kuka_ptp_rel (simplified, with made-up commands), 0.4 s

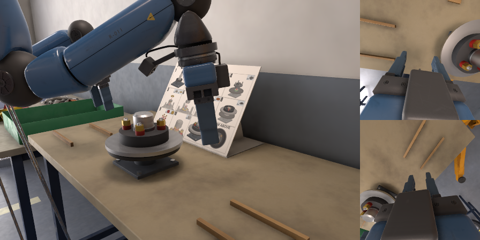R joints 25 8 112 1 -110 -1, 457 -391 187, 15 -6 -99, -41 -91 -1, 31. L joints -32 -17 130 -10 -105 48, 323 108 156, 19 7 -98, 33 -94 0, 68. Torso joints 837. Base. Camera 246 -814 341, 33 90 -26, 94 -35 -2

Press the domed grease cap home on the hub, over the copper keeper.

END
